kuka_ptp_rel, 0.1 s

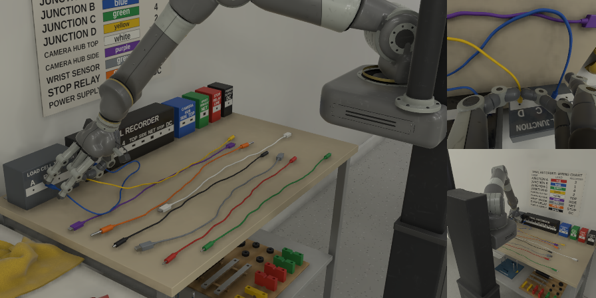R joints -38 68 -12 75 19 17 -76, 717 369 52, 38 15 -91, 3 98 18, 0, tips 0 -15 158, 30 94 176, 0 8 161, -30 94 176. Torso joints 945. Base. Camera -388 1323 761, 52 -76 -40, -82 -58 3

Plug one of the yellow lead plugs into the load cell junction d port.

PTP_REL {A1 -0.06, A2 0.25, A3 -0.09, A4 -0.37, A5 -0.04, A6 0.16, A7 0.07}
